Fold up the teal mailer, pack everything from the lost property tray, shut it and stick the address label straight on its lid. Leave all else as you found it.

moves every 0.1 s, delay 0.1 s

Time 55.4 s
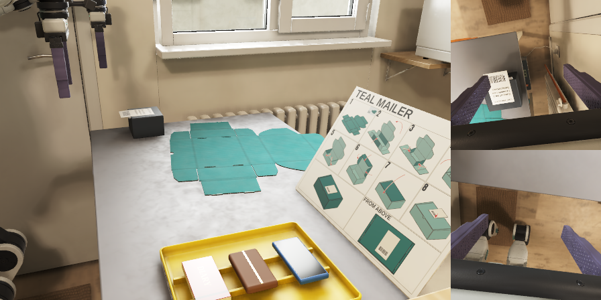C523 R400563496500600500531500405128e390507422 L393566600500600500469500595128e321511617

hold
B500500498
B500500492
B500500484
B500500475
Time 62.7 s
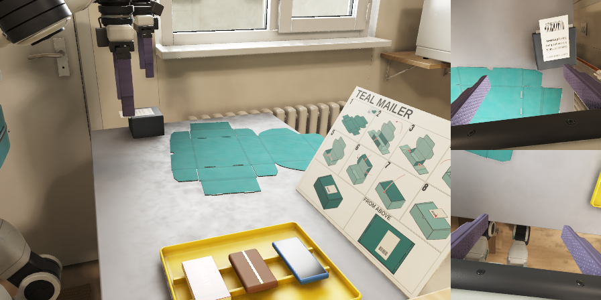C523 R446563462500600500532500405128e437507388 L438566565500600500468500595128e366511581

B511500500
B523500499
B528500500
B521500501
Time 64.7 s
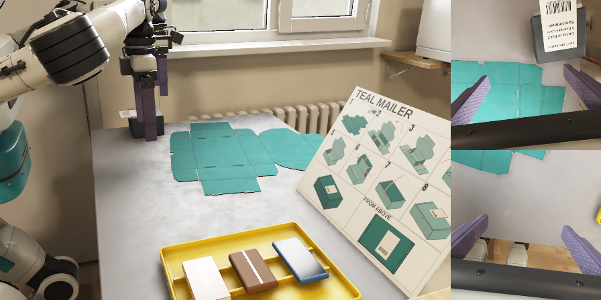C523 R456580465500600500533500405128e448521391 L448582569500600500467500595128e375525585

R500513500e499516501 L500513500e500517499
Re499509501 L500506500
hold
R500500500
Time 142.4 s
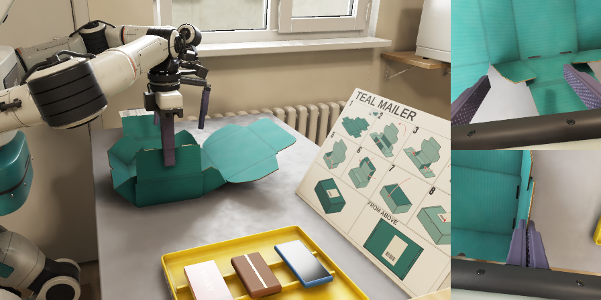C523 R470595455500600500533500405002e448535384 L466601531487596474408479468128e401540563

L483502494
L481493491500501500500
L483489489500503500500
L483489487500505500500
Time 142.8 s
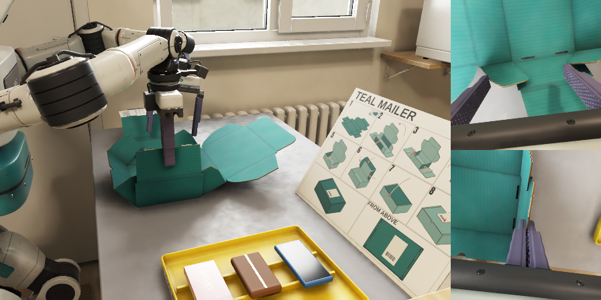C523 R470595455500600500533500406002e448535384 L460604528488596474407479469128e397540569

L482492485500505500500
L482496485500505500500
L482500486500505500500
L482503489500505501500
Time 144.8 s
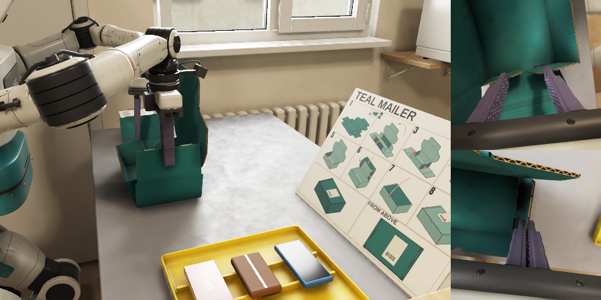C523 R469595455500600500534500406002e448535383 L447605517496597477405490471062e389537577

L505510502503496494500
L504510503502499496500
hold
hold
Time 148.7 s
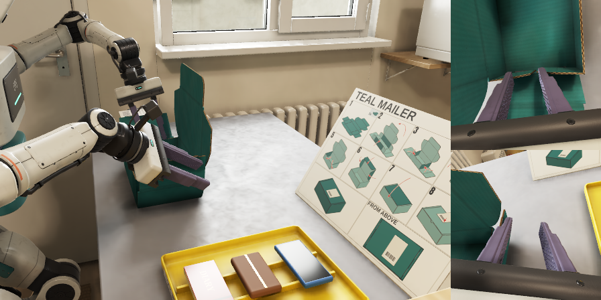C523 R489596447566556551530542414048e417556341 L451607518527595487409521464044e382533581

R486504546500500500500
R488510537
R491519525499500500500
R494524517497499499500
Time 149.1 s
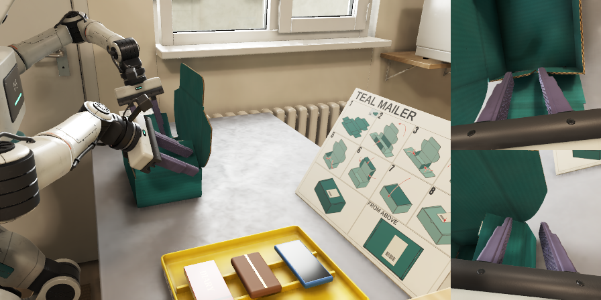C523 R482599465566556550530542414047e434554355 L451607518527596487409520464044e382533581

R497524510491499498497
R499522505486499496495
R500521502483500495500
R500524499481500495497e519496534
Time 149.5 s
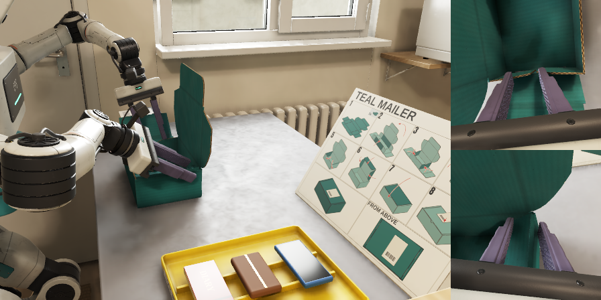C523 R480608469569558543533529410043e442557365 L451607518527596487409520464045e382533581

R501521499481500494500 Le503502499
R501517498481500494497
R502512495481501493500
R503506494484501491481
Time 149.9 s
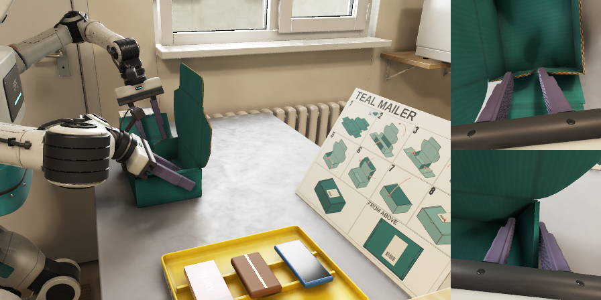C523 R480615469575561527534500406037e450556379 L451607518526596487409520464044e382533581

R502503495490500494500
hold
R500502501499501500497
R500502500500501500490
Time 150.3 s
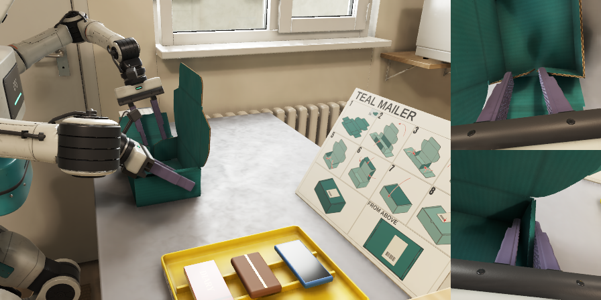C523 R481615467579558520534487407019e452555385 L451607518526596487409520464045e382533581

R501501499502501501500
R502501496504501502500
R503501494505502502496
R504500494505502501500
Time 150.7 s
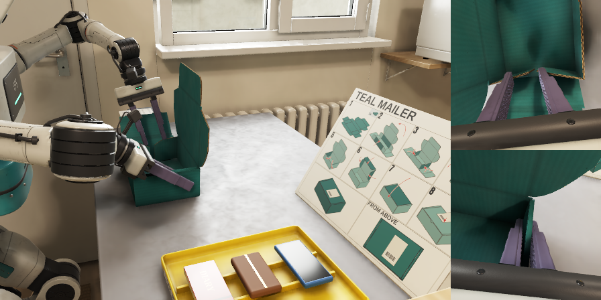C523 R480615467577559525535494407011e451556382 L451607518526596486409520464044e382533581

R505501495504502501500
R504502497503502501500
R503501497
hold
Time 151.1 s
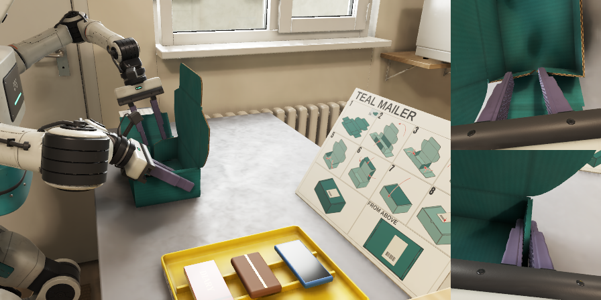C523 R480616466576559527534500406009e449557378 L451607518527595486409520464044e382533581

R504504497500500499500
R505506498501500497500e500502499
R505507497
hold
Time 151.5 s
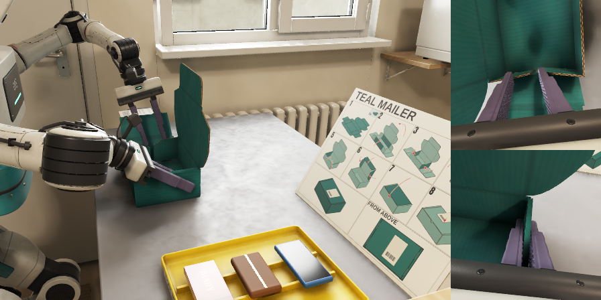C523 R481616466578556528534500406009e449557378 L451607518527595487409520464044e382533581

hold
hold
R503506499500500500500
R503508500500500499500
R502508499501500499500e501501502
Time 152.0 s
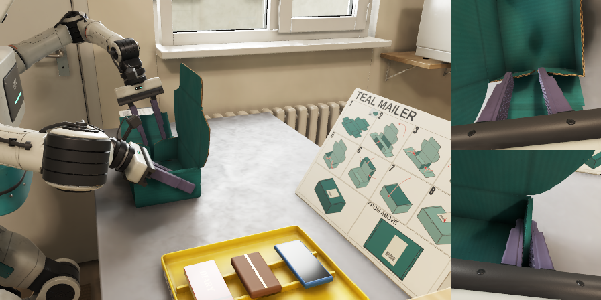C523 R481617466578556528534500406009e450558379 L451607518527595487409520464044e382533581

R502509499e501497504
R501511499500500499500e503489509
R502512499e504484511
Re502494508
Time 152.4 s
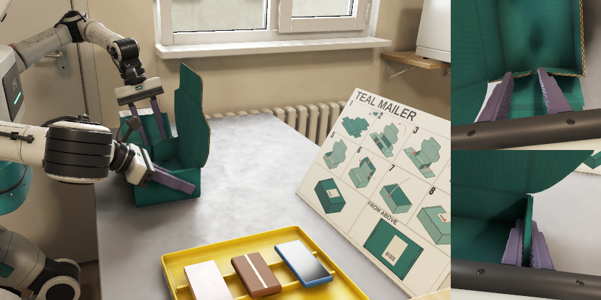C523 R481617467579555528533500406009e450554381 L451607518527595487409520464044e382533581

hold
R502510499
hold
hold
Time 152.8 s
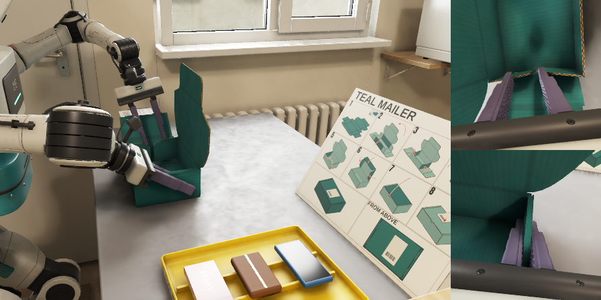C523 R481618466578556528534500406009e451551382 L451607518527595487409520464044e382533581

R502510500501500497500e503497508
R502511499e503491514
R502512499e503493514
R502512499501500496500e504497512
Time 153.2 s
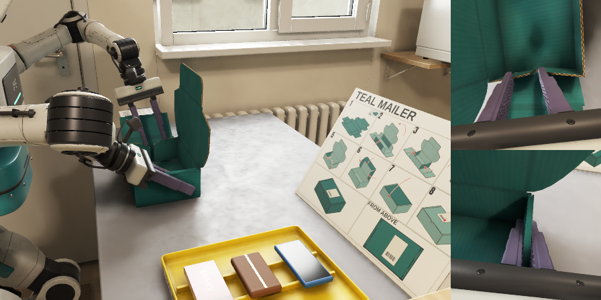C523 R481618466578556528534500406009e451546384 L451607518527595487409521464044e382533581

R503512499e503504511
hold
hold
hold
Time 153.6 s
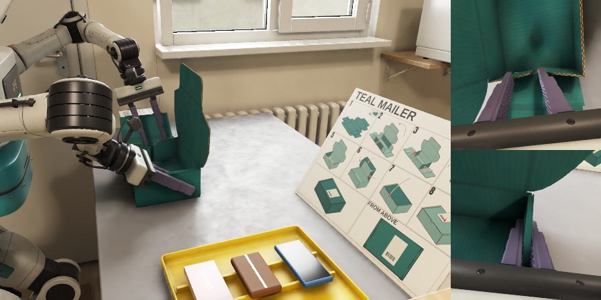C523 R481618466578556528534500406009e451543386 L451607518527595487409521464044e382533581

R502513499e504505513
R503514499e504496519
R502515499e504496522
R503515499501500495500e505500520
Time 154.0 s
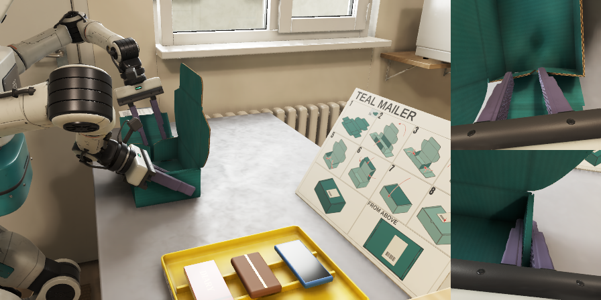C523 R481618466578556528534501406010e450539389 L451607518527595487409521464044e382533581

Re505507517
hold
R503511499
R503507499501500496500e505514500
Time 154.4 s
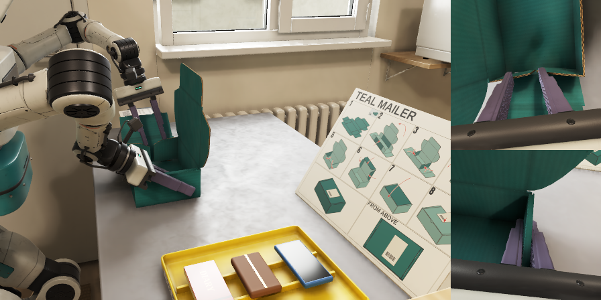C523 R481619466577557528534501406010e450534392 L451607518527595487409521464044e382533581

R503506500e505515501
R503506500
hold
hold
R503503500501500496500e503511501
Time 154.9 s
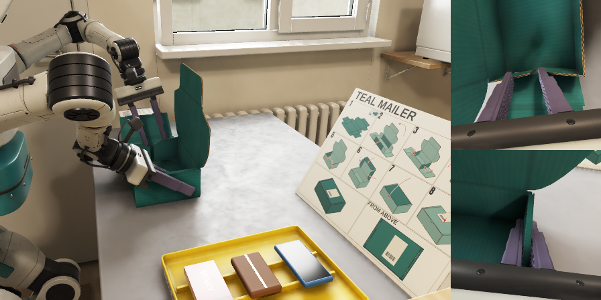C523 R481619466577558528534501406010e450535391 L451607518527595487409520464044e382533581

R503499500501500497500e502510496
R502496500500500498500e501508495
R502493500500500498516e500505494
R502494500501500499500e499505494
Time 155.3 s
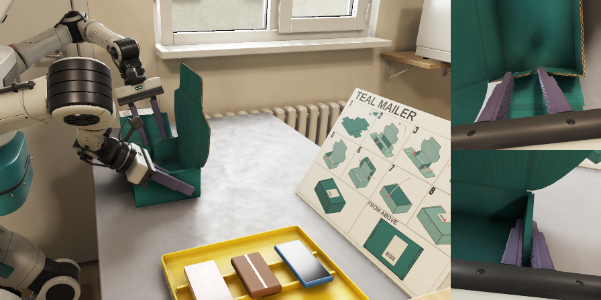C523 R481618466576559527534500406010e450536389 L451607518526596487409520464044e382533581

R502495500e499506493
R501497499501500500500e500508491
R501497499e500507490
Re499505495
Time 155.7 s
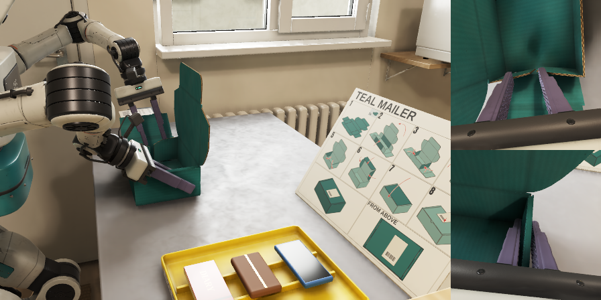C523 R481616466576559527533500406026e450538387 L451607518526595487409520464044e382533581

hold
hold
hold
hold
hold
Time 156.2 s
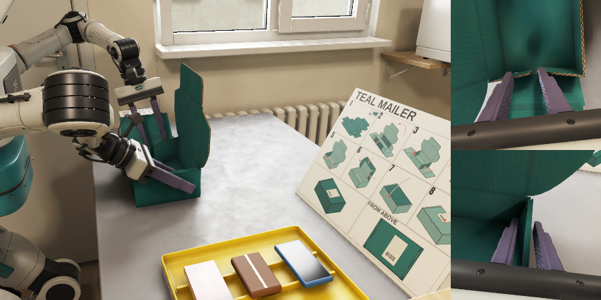C523 R481616466576558527533501406026e450539386 L451607518527595487409520464044e382533581

R500500502493500498496
R499500503488500496482
R500500502493500498500
R501500499500500501500
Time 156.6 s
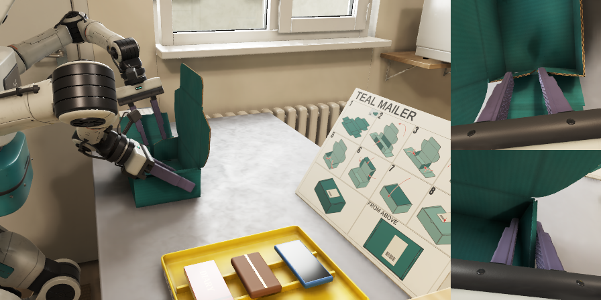C523 R481615467578558521533489406017e451537392 L451607518527595487409520464044e382533581

R501501498503500502500
R502502496503502501500
R503503496502502500500
R503502497501501500497
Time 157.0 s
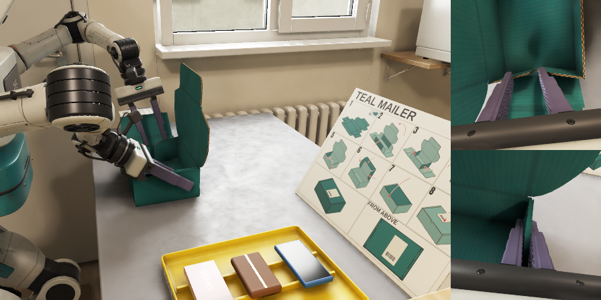C523 R480616467577559526534497406009e450538388 L451607518527595487409520464044e382533581

hold
R502501498499501500500
hold
R502501498498501500504
R503501497
R503502496
R504502495
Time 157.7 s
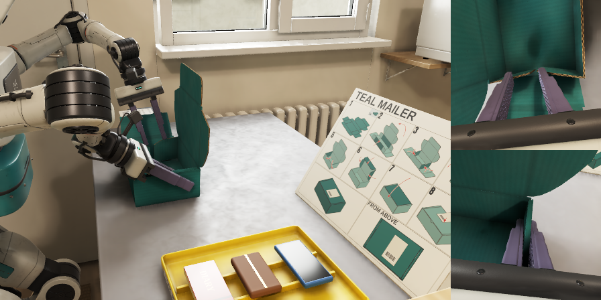C523 R480615467577559526534498406009e450539387 L451607518527595487409521464044e382533581

R504503495499500499500
R504505497500500498500
R505507497500501497500
R505509497
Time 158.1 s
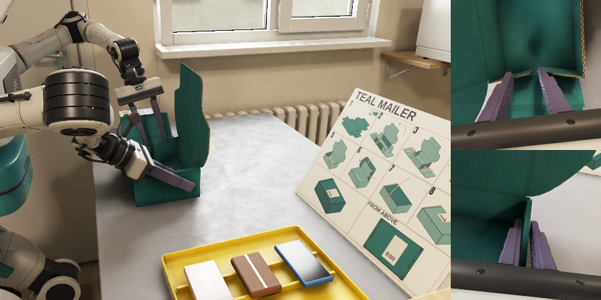C523 R481616466577557527535498406014e450539386 L451607518527595487409521464044e382533581

R504509497499501499500
R503508497500501499500
R503510496500501498500
R503511496
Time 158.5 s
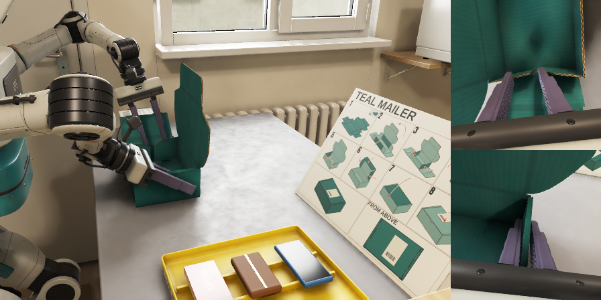C523 R481617466579555528534498406013e451541387 L451607518527595487409521464044e382533581

R502512496
hold
R503511496
hold
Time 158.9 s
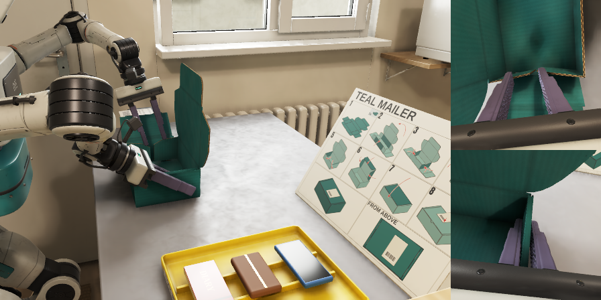C523 R481618466578556527534498406013e451542387 L451607518527595487409521464044e382533581

R503510497500501496500
hold
R503509497
hold
R504505496500501496500
R504502496499502497500
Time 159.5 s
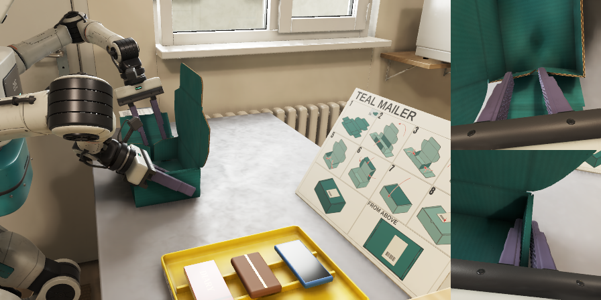C523 R481618466578557527534498406013e451542387 L451607518527595487409521464044e382533581

R504501495
R505500495499503496500
R505500494
R505500495499503496500
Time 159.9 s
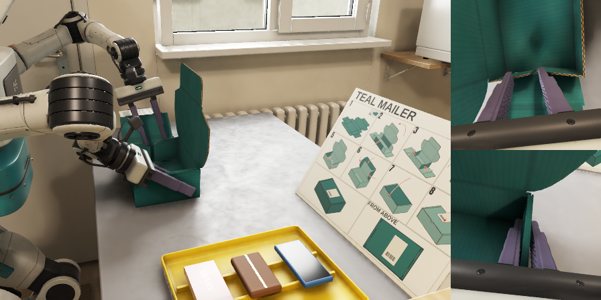C523 R481618466578558525533497406014e451541388 L451607518527595487409521464044e382533581

R505502495499503496500
R506504496
R506506496500503496500
R506508496500503495500
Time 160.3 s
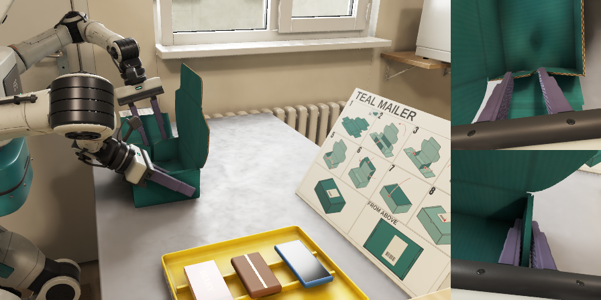C523 R481618465578557525533496406014e451541388 L451607518527595487409521464044e382533581

R505509496
R505511495
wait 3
R505508495
R505504496499502496500
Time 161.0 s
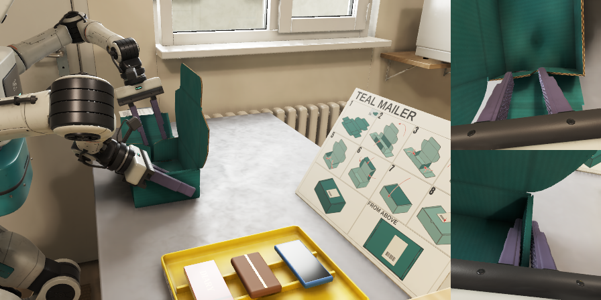C523 R481618465579556525532497405014e451542388 L451607518527595487409521464044e382533581

R503500500501501499500
R500495504503500502500
R499493504503499502500
R499494502501500501500
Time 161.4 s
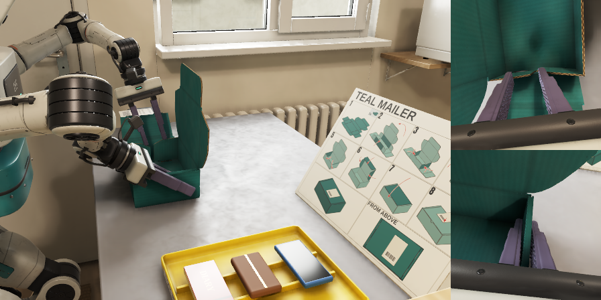C523 R481617466577558526533499405013e450541386 L451607518527595487409520464044e382533581

hold
hold
hold
R500500500500499500496
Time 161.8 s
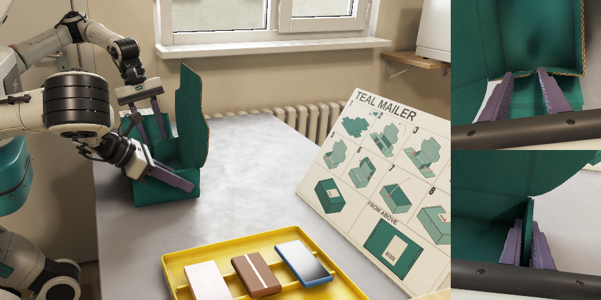C523 R481616466576559527533501405013e450540386 L451607518527595487409520464044e382533581

hold
R500500500500500500496
R500501501500501500504
R500501502500500500508
